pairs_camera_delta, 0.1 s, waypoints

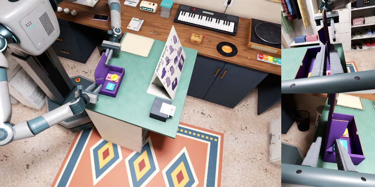R -283 -50 1187, 23 -47 85, 96 24 -13, 35. L -240 -205 1231, -25 91 -34, -97 -22 12, 9. Base. Camera 1101, 1 -50 -86

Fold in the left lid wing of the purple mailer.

R: position x=+6 y=-23 z=+14 rotation rx=+0.5 ry=+0.2 rz=-0.3 grip=+1 | L: position x=-2 y=+2 z=-1 rotation rx=+0.6 ry=+0.5 rz=+1.3 grip=-4 | base forward=+0 left=+0 turn_left=+0.0
